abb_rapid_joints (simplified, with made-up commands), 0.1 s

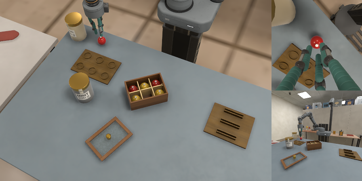R joints 98 -71 27 99 -17 63 -131, 368 -326 95, 0 0 -100, -100 7 0, 25. Torso joints 920. Base. Camera 1156 337 1142, -44 -27 -86, -44 90 -5
MoveAbsJ [98.1,-70.5,27.2,99.0,-16.8,63.0,-130.9], v10, fine, tool0;
g_MoveTo 24.9;
Set_torso [920.1];
Set_base [0.0,0.0,0.0];

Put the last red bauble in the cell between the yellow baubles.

MoveAbsJ [97.9,-70.6,27.1,98.9,-17.2,63.2,-130.5], v20, fine, tool0;
